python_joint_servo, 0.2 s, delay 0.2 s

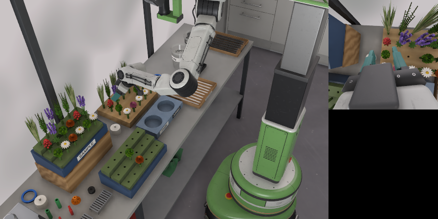R joints -105 66 111 107 -40 -47 -34, 710 286 940, 56 16 -81, 26 -96 0, 50. Torso joints 592. Base. Camera -285 1319 2192, 40 -59 -70, -85 -52 -5
arm.servo_j([-1.830, 1.146, 1.944, 1.860, -0.702, -0.819, -0.597])
arm.gripper.move(0.050)
torso.move(0.592)
base.move(0.000, 0.000, 0.000)

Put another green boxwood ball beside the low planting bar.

arm.servo_j([-1.818, 1.053, 2.004, 1.719, -0.629, -0.716, -0.568])
